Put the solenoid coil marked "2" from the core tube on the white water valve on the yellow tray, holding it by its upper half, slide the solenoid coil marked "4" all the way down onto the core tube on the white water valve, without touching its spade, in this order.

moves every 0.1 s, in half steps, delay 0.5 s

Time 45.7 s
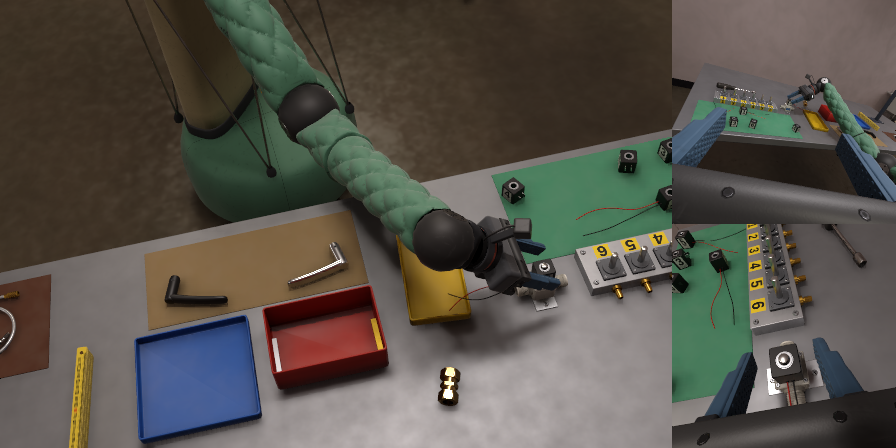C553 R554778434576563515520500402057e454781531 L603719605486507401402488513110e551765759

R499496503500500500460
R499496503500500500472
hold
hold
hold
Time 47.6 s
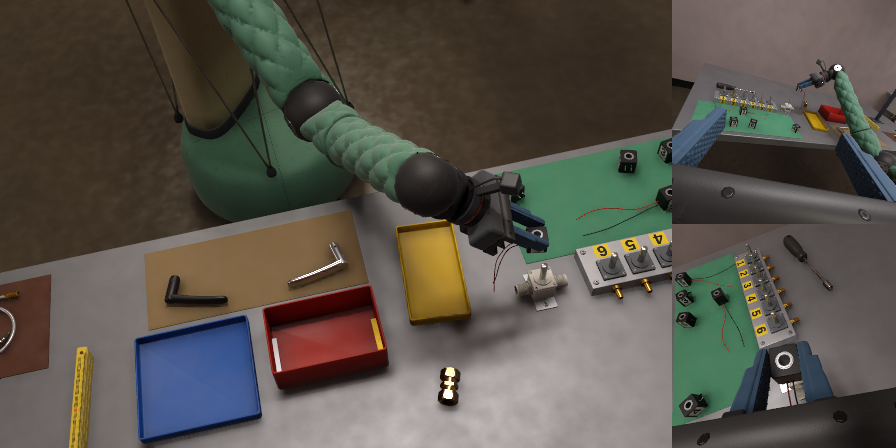C553 R550754433577564501501500400028e457780532 L603719605486507401402488513110e551765759

R462496497500538500500
R460496498500538500500e522514540
R462494497500536500500e555500559
R462496499500536500500e576490571
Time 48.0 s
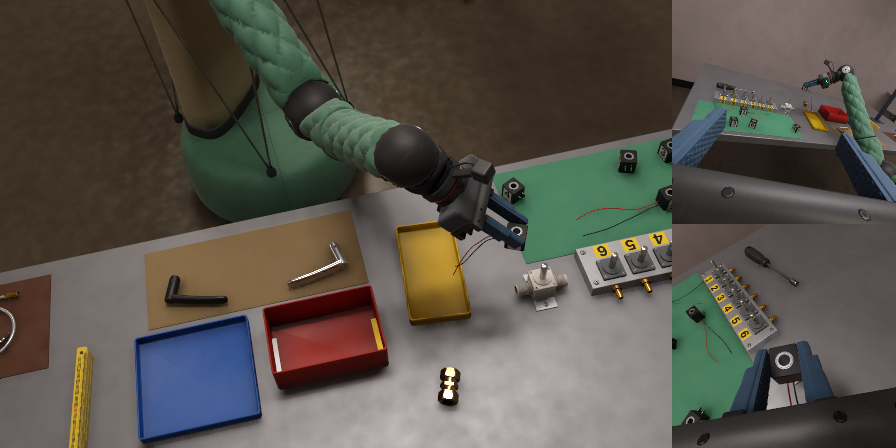C553 R541751432574564477470500405028e456786539 L603719605486507401402488513110e551765759

R461498500501538502500e581482573 L499498503
R461498500499538503500e579474574
R461500500499538503500e578468572
R459506501501538502500e576464573
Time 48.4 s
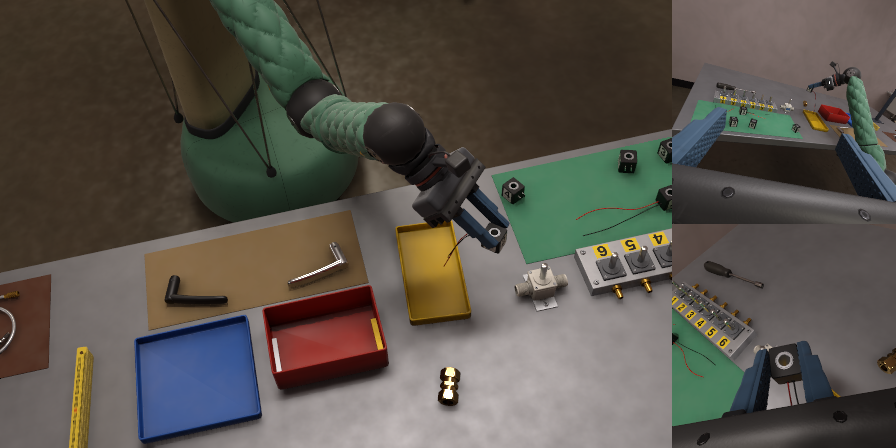C553 R532750431564563457444500417028e457791546 L603719605487507401402488513110e551765759

R458516499500538500500e572460573
R461530500500536500500e550474563
R470562500501528502500e510508548 L497496499
R480588500501518502500e486532537
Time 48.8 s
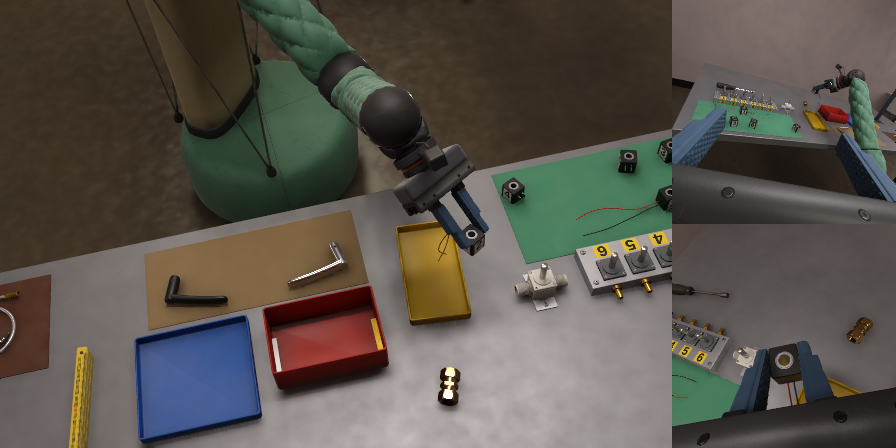C553 R525750431552564443426501433028e474788562 L603719605486507401402487513110e551765759

R490598498e474538531
R496596500500502500500e489522534
R497570499e512498532
R499544503e512496521
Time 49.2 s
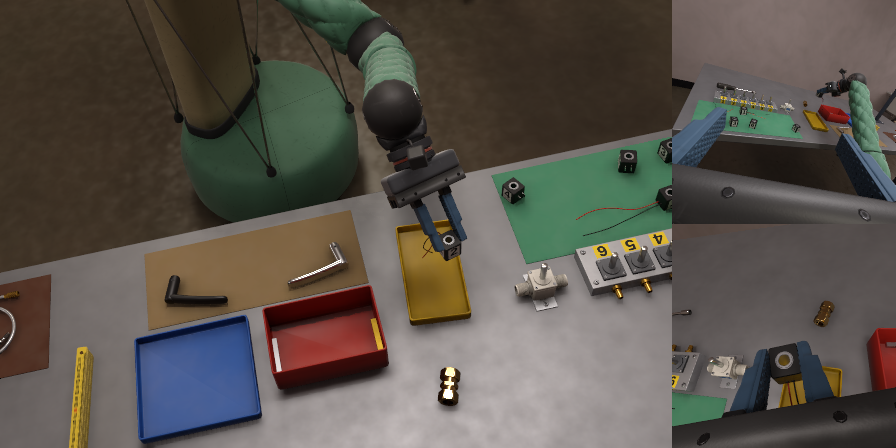C553 R515754431532564430409501459028e488782577 L603719605486507401402487513110e551765759

R499520503
R497506499
hold
R497498499
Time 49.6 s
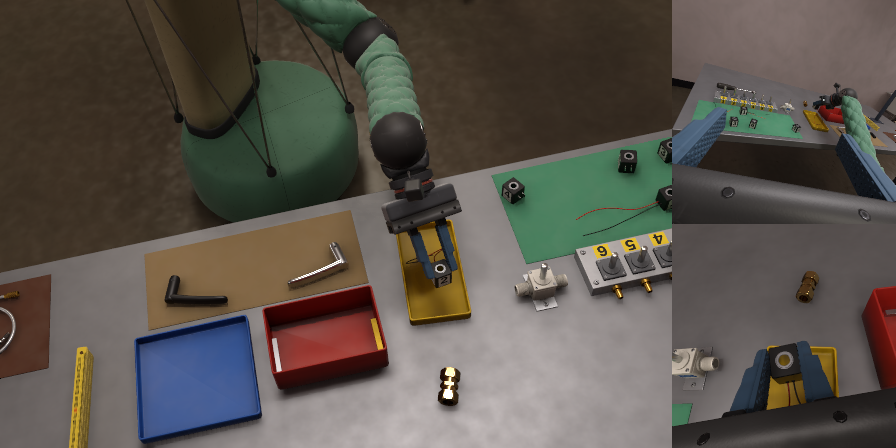C553 R512775430525564428406500467028e484788585 L603719605487507401402488513110e551765759

hold
hold
R497500499
hold
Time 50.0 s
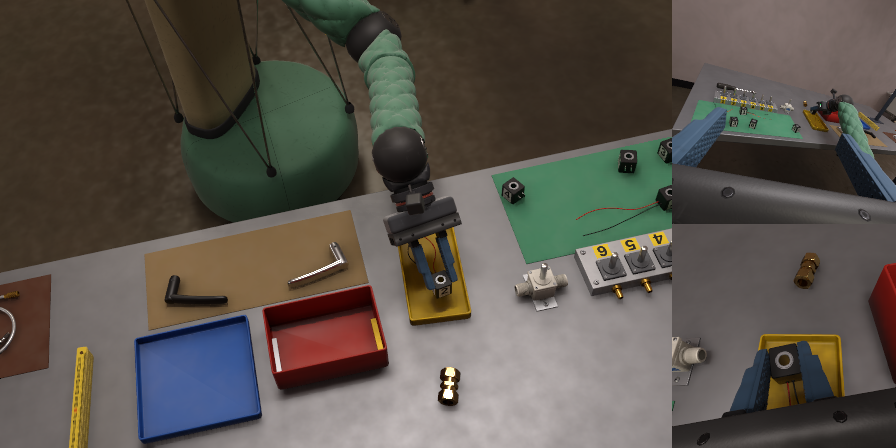C553 R513781431525564427406500467028e486787588 L603719605486507401402487513110e551765759

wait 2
R497514499
R497528499
R497526499
R497516499
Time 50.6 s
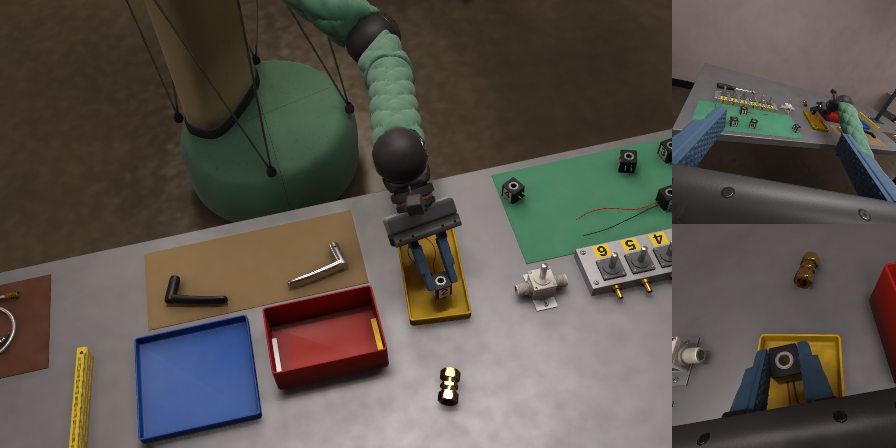C553 R513782431525564428406500467028e486788588 L603719605486507401402487513110e551765759

R497508499
R498502501
hold
hold
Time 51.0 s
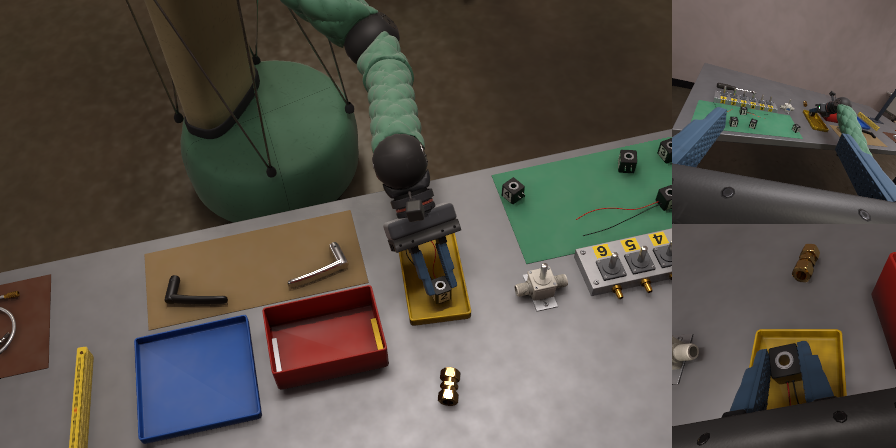C553 R512786430525564428406500467028e485789589 L603719605486507401402487513110e551765759

R497500499500500500519
hold
hold
hold
